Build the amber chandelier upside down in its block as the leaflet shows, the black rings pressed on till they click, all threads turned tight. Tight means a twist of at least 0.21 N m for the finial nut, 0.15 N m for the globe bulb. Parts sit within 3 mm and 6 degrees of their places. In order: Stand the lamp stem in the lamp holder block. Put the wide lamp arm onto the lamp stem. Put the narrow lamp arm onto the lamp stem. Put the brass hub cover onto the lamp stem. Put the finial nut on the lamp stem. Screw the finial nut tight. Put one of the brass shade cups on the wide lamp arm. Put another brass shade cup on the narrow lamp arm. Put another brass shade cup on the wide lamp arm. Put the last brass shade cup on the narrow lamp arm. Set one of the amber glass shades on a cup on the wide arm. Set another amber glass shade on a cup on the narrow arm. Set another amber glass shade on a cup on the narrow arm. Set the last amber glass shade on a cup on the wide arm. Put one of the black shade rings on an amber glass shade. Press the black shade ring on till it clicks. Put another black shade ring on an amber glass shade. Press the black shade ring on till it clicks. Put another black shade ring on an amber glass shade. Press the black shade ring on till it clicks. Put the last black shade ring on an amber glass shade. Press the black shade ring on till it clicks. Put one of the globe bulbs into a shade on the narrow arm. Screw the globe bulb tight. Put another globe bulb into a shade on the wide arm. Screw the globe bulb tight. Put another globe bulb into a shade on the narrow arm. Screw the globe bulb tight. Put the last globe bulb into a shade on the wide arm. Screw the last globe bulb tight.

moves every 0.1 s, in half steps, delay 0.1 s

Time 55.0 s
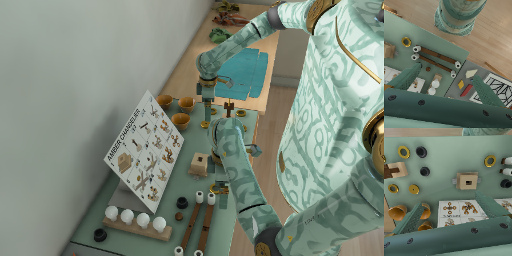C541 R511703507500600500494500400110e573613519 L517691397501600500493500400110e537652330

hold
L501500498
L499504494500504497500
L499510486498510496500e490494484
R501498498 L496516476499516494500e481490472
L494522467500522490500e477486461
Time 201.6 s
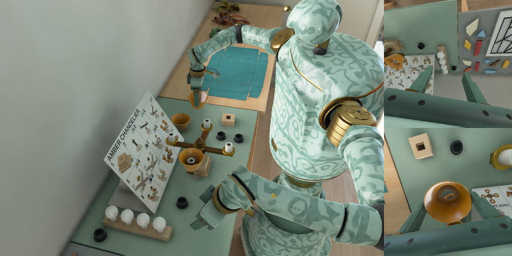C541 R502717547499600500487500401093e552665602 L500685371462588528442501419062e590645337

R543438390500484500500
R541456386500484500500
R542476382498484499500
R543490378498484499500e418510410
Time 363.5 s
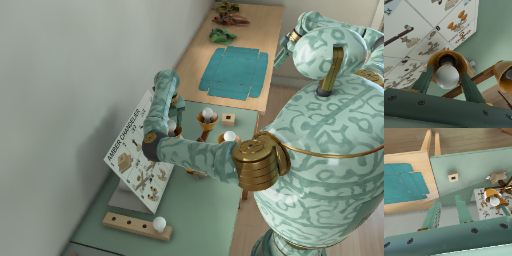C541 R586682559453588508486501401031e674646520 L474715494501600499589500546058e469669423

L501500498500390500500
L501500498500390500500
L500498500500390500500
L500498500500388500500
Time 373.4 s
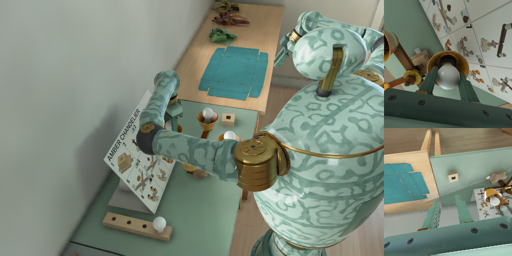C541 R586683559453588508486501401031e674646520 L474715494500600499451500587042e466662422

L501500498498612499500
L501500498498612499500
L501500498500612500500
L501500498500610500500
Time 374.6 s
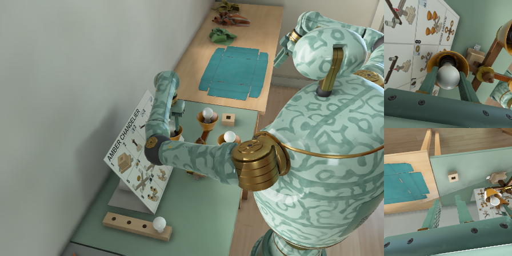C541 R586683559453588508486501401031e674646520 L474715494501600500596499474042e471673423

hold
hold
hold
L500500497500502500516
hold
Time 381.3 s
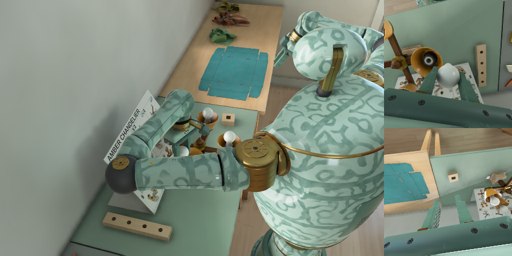C541 R586682559453588508486501401031e674646520 L488700446500600499439499420042e454649382

L529522550501454498500
L517534527503474500500
L507526508
L502510501500496500500
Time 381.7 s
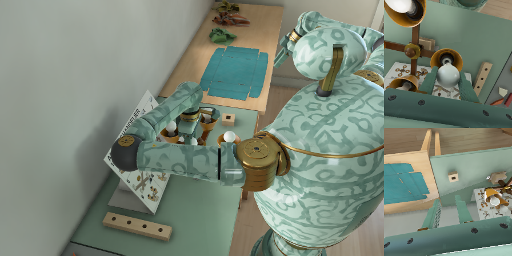C541 R586683559453588508486501401031e674646520 L494704457501600499470499405042e455648395

hold
L501498498500500500500
hold
hold
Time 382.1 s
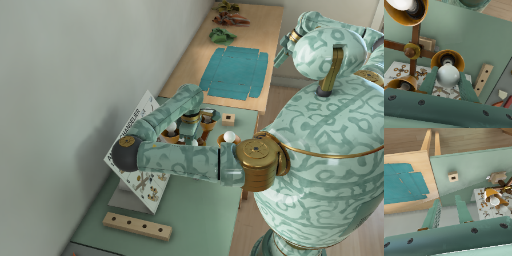C541 R586683559453588508486501401031e674646520 L494705457501600499471499404042e455649396

L500500500
Le500484500
Le500464500
Le502452501
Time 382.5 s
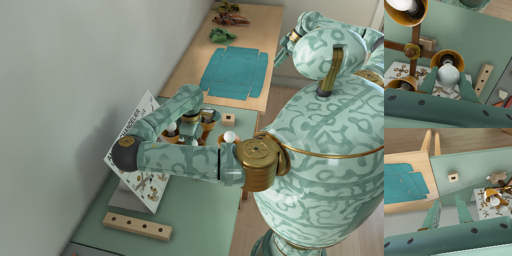C541 R586682559453588508486501401031e674646520 L494705457501600499471500404042e455648396

Le503452503
Le505460504
hold
hold
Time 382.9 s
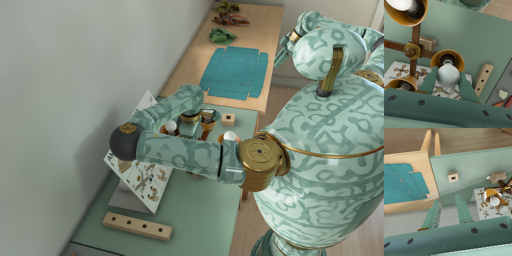C541 R586683559453588508486501401031e674646520 L494705457501600499471500404042e456639396

hold
hold
L498500499
L498504499
L497508500
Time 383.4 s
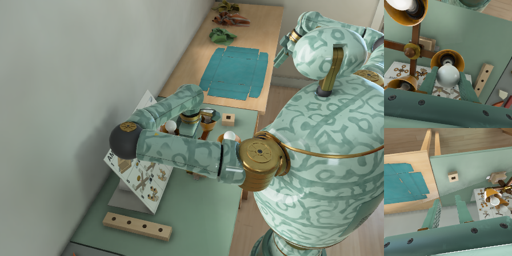C541 R586683559453588508486501401031e674646520 L494705457501600499471500404042e456638396

L496510499
L496510499
L496508499
L497508500
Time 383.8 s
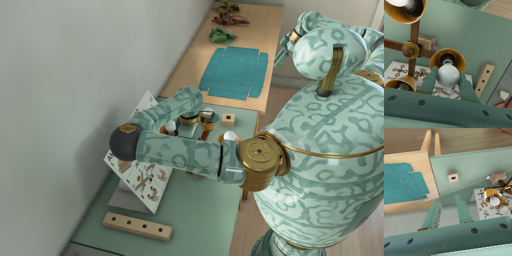C541 R586682559453588508486501401031e674646520 L493707457501600499471500404042e456640396

L497510500
L497510500
L500510500
L501510498
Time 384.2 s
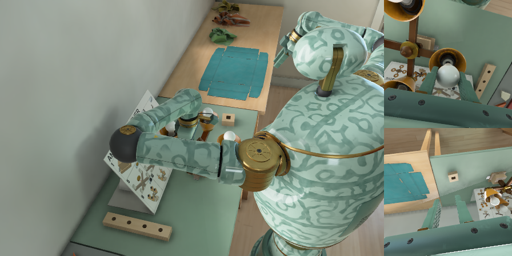C541 R586683559453588508486501401031e674646520 L493710457501600499471500404042e456641396

L501510498
L500510500
L500510500
L500508500
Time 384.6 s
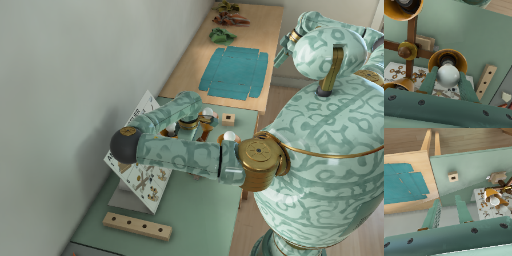C541 R586682559453588508486501401031e674646520 L493712457501600499471500404042e456642396

hold
hold
L500500500500548500500
L500500500502596501500
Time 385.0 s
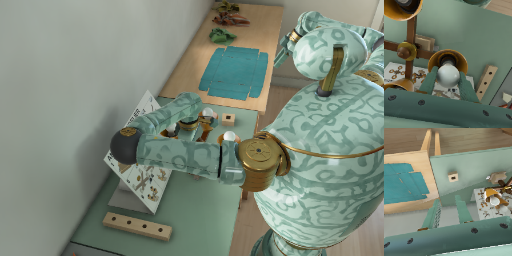C541 R586682559452588508486501401031e674646520 L493713457501600499468500405042e456643397

L500502500502616501500
L500502500500618500500
L500500500500616500500
L501502498500616500500
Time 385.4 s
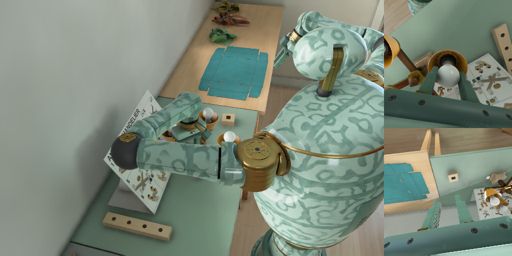C541 R586682559453588508486501401031e674646520 L493713457501600499408501461042e455647396

L501502498502618501500
L501500498502616501500
L500500500499618502500
L500500500499618502500
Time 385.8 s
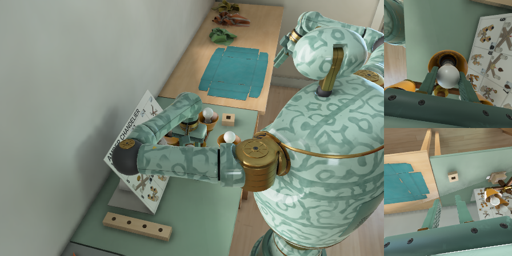C541 R586683559453588508486501401031e674646520 L493713457501600500410501544042e455651395

L501502498500616500500
L501502498500616500500
L501500498500618500500
L500500500500618500500
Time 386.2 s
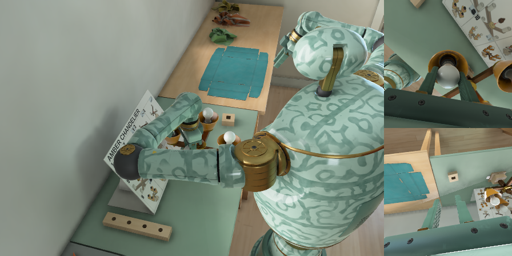C541 R586682559453588508486501401031e674646520 L493713457500600499474501597042e456656395

L500500500500618500500
L501502498500618500500
L501502498500616500500e504532498
L501500498500616500500
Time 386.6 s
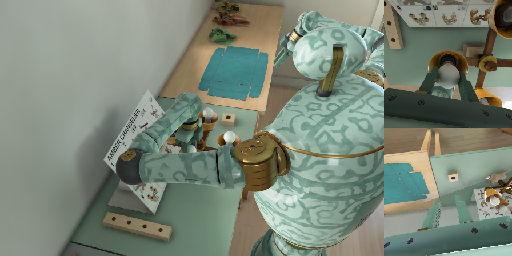C541 R586682559453588508486501401031e674646520 L493713457500600499557500582042e456660395

L501500498500616500500
L501500498500618500500
L501502498500618500500
L500502497500618500500
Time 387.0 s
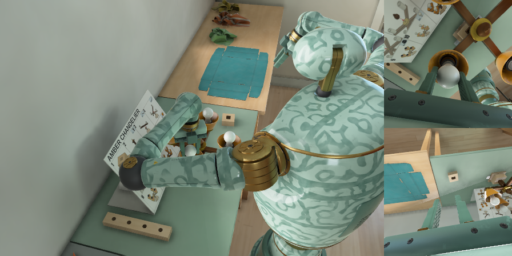C541 R586682559453588508486501401031e674646520 L493713457500600499599500511042e457666395

L498500499500618500500e511534499
L500500500500616500500
L500500500500616500500
L501502498500610500500
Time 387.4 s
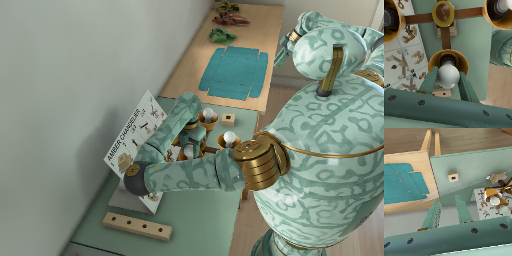C541 R586682559453588508486501401031e674646520 L493713457500600499573499432042e459673395

L501500498500580500500
L501500498500544500516
L501500498500518500500
L500500500
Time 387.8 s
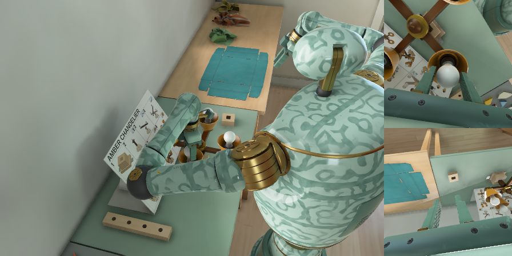C541 R586683559453588508486501401031e674646520 L493713457500600500531500405058e461677395

hold
hold
hold
L501498498500456500500
L501500498500410500500e491480498
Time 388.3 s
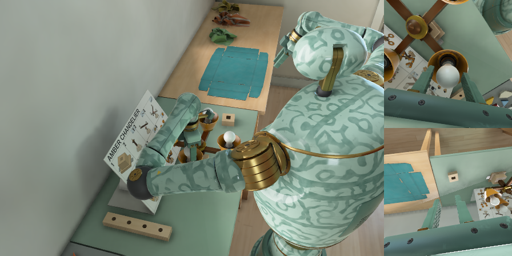C541 R586682559453588508486501401031e674646520 L493713457500600500534500406058e461677395

L498500499500390500500
L498500499500390500500
L501498498500390500500
L501498498501390498500
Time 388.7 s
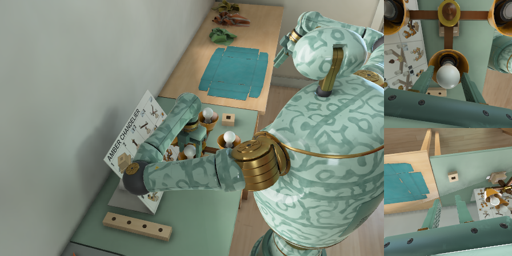C541 R586682559453588508486501401031e674646520 L493714457500600499591500457058e459672395

L500498500500390500500e494480498
L501500498500390500500
L501500498500392500500
L500498500500390500500
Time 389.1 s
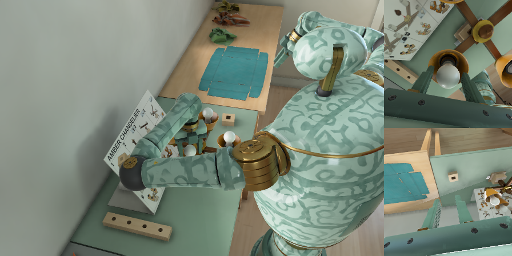C541 R586682559453588508486501401031e674646520 L493714457500600499593500536058e458666395

L500498500500390500500
L500500500500390500500
L501500498500392500500
L501498498500390500500
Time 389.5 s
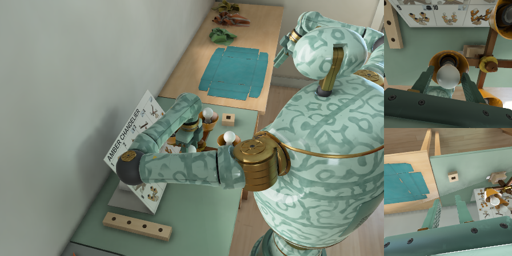C541 R586683559453588508486501401031e674646520 L493714457500600499538501592058e456661395

L500498500502390501500
L500498500502390501500e497484500
L500498500500390500500
L500500500501390498500
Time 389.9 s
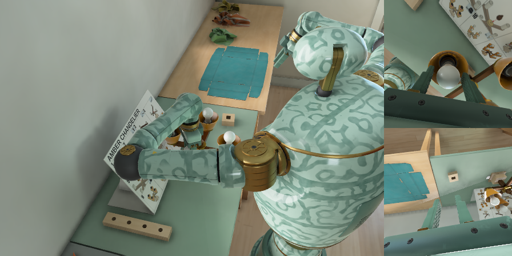C541 R586683559453588508486501401031e674646520 L493713457500600500459500591058e456656395

L500500500501390498500
L501498498500390500500
L500498500500390500500
L500498500500398500500
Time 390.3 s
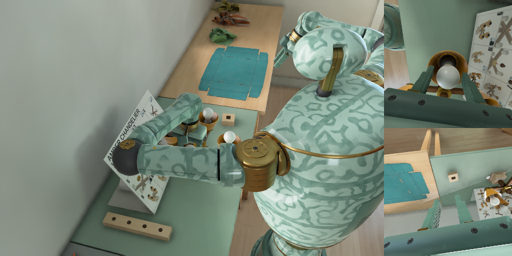C541 R586682559453588508486501401031e674646520 L493713457500600500406500534058e455652395

L500498500501426498500
L501500498501458498460
L501500498500482500460
L500500500500496500460
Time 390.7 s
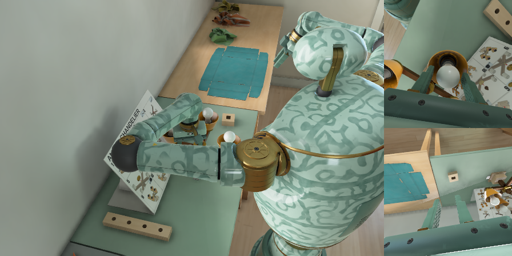C541 R586682559453588508486501401031e674646520 L493713457500600500401500487045e455649396

L500498500500500500490
L500500500500500500490
L501500498500500500490
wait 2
L500498500
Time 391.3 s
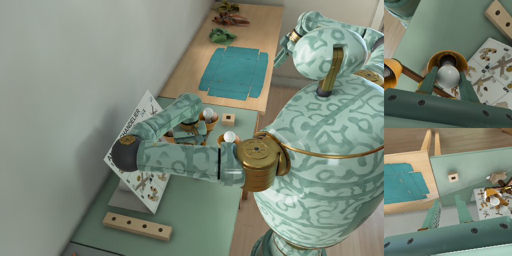C541 R586683559453588508486501401031e674646520 L493713457500600500401500486043e455649396

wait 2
L501500498500550500500
L501500498500598500500
L501500498500618500500
L500500500499620502500
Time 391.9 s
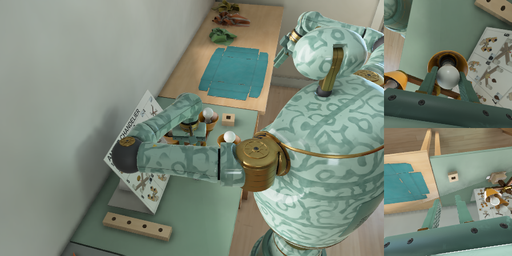C541 R586682559453588508486501401031e674646520 L493713457500600500402500520043e455650396

L500500500499622502500
L501500498500620500500e503530497
L501500498500620500500
L501500498500620500500
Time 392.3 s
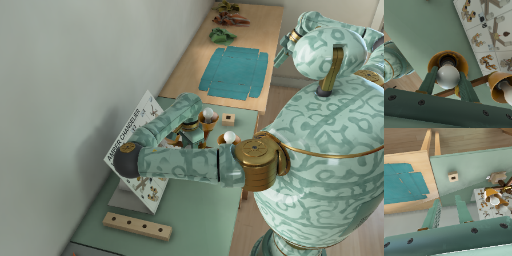C541 R586682559452588508486501401031e674646520 L493714457500600499454501589043e456656395

L501500498500620500500
L501500498500620500500
L500500497500620500500
L500500497500620500500
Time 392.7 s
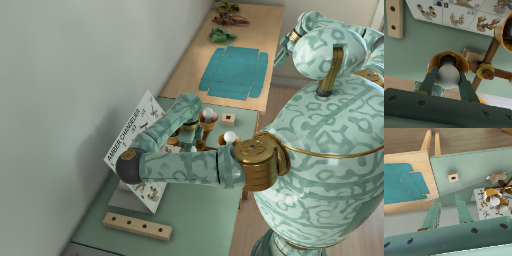C541 R586683559453588508486501401031e674646520 L493714457501600499539500592043e456661395

L501498498500620500500
L501498498500620500500e507530501
L500498497500620500500
L500500497500620500500
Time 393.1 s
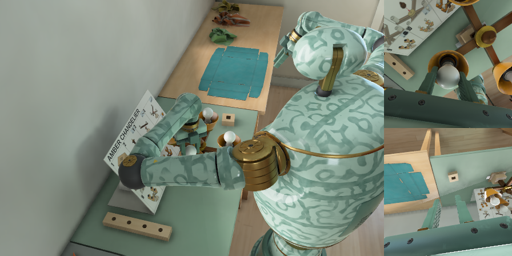C541 R586683559453588508486501401031e674646520 L493714457501600499596500529043e457666395

L498500499500620500500
L498498499500620500500
L498498499500620500500
L500500497502612501500e513534500
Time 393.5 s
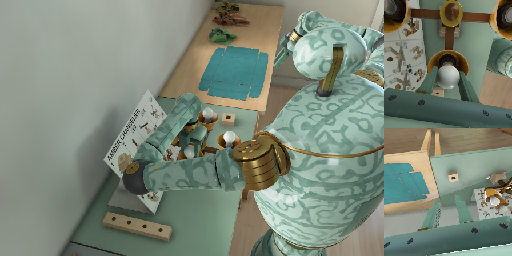C541 R586683559452588508486501401031e674646520 L493714457501600499583499444043e459672395

L500500497502582501500
L501498498500546500515
L501498498500518500500
hold
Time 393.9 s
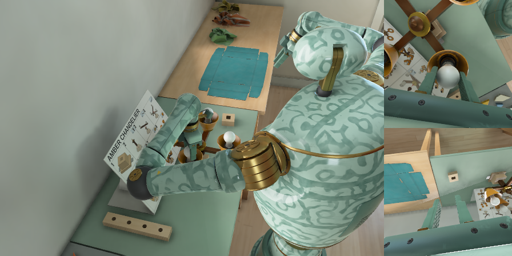C541 R586682559453588508486501401031e674646520 L493714457500600499536499407057e461677395

hold
hold
hold
L500498500500454500500
L500498500500410500500
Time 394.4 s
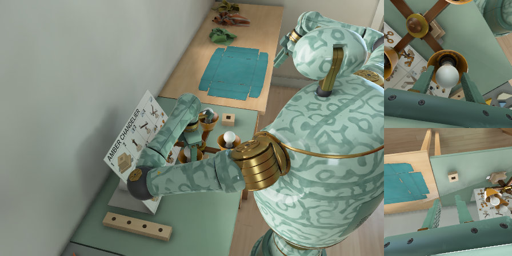C541 R586683559453588508486501401031e674646520 L493714457500600500534500406058e461677395

L500500500500390500500
L501500498500390500500
L501498498500390500500e491480495
L500498500501390498500
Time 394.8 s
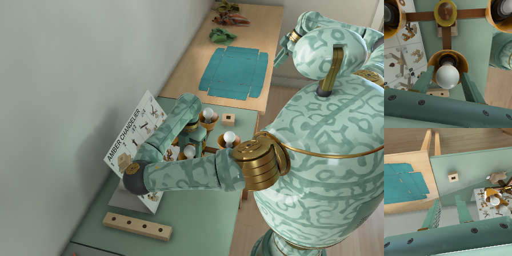C541 R586683559453588508486501401031e674646520 L493714457500600499588499453058e459671395

L500500500501390498500
L501500498500390500500
L501498498500390500500
L500498500500390500500
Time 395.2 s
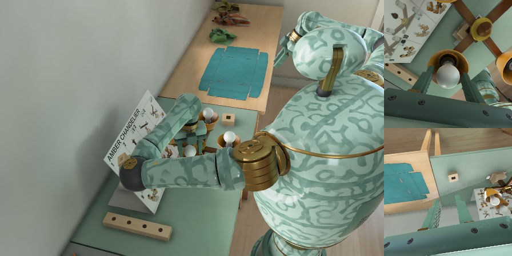C541 R586682559453588508486501401031e674646520 L493714457501600499595500531058e457666394

L500498500500390500500
L500498500500390500500
L501500498500390500500
L501500498500390500500
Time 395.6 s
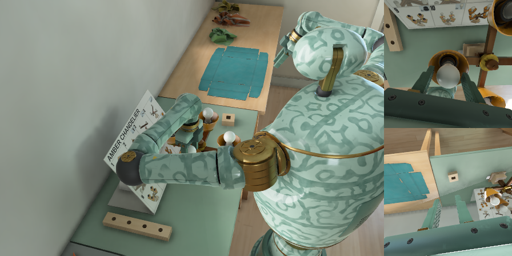C541 R586682559453588508486501401031e674646520 L493714457500600500543500590058e456661395

L500498500500390500500e497484500
L500498500500390500500
L500500500500390500500
L500500500500390500500
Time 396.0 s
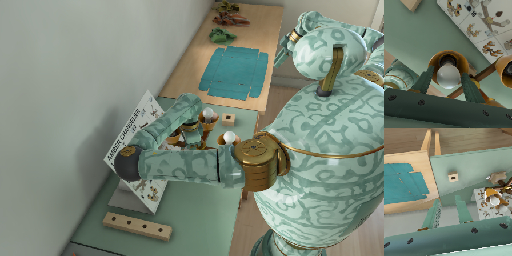C541 R586682559453588508486501401031e674646520 L493714457500600500463501593058e456657395

L500498500500390500500
L501498498501390498500
L501498498501390498500
L498500499500396500500
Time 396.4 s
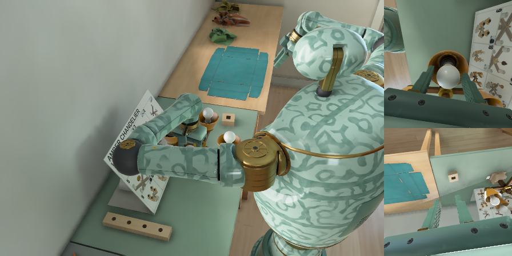C541 R586683559453588508486501401031e674646520 L493714457500600500407500538058e455652396

L498500499500426500500
L500498500500458500460
L501498498500482500460
L501498498500496500460
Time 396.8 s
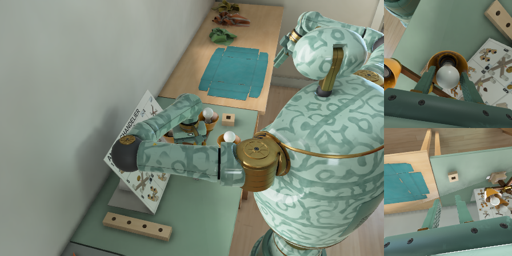C541 R586683559453588508486501401031e674646520 L493714457500600500402500483043e455649396

L501498498500500500490
L500498500500502500490
L500498500500502500490
hold
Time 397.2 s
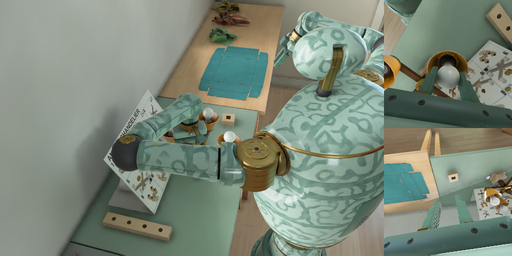C541 R586683559453588508486501401031e674646520 L493714457500600500402500480043e455648396

hold
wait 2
L501500498500544500500
L501500498500590500500
L501500498500608500500
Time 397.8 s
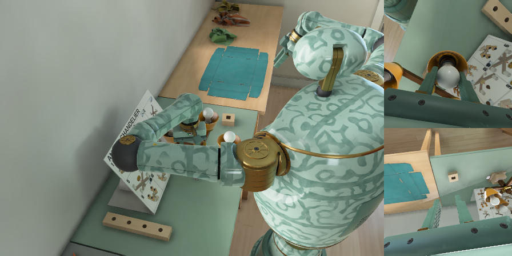C541 R586682559453588508486501401031e674646520 L493714457500600500400500502043e455649396

L501500498500610500500
L501500498500610500500e503526500
L501500498500610500500
L501500498500610500500
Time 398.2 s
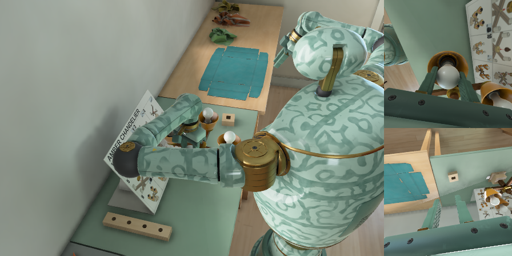C541 R586683559453588508486501401031e674646520 L493714457500600500432500574043e455654395

L501500498500610500500
L501500498499608502500
L501500498499610502500
L501500498500610500500
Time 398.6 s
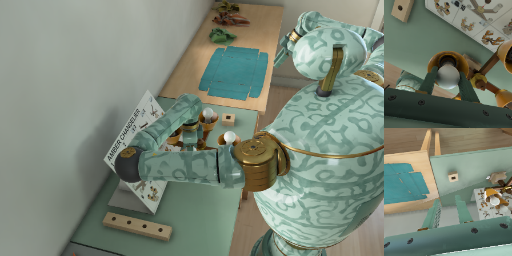C541 R586682559453588508486501401031e674646520 L493714457500600500506500600043e456658395

L500500497500610500500
L500500497499610502500e506528499
L500498500499612502500
L498498499499610502500
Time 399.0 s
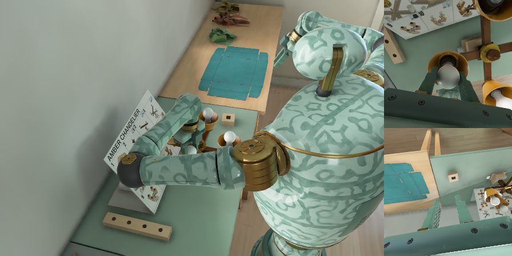C541 R586683559453588508486501401031e674646520 L493714457501600500577500564043e457663394

L500500497500610500500
L500500497500610500500
L500498497500610500500
L500498497500610500500
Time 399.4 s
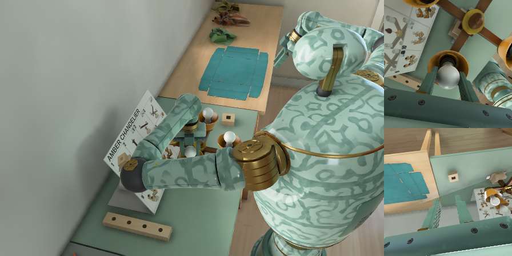C541 R586683559453588508486501401031e674646520 L493714457501600499599499488043e458668394

L500498497502608501500e510530500
L500498497502608501500
L498498499500604500500
L498498499500576500500
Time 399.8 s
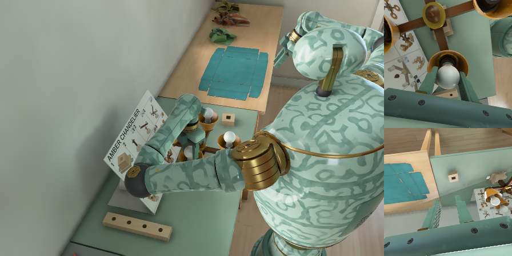C541 R586683559453588508486501401031e674646520 L493714457501600499561499420043e460674395

L500498497502542501515
L501498498502518501500
hold
hold
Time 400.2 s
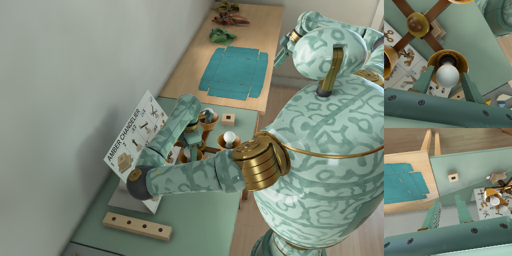C541 R586682559452588508486501401031e674646520 L493714457500600500535500406058e461677394

hold
hold
hold
L501500498500454500500
L501500498500410500500
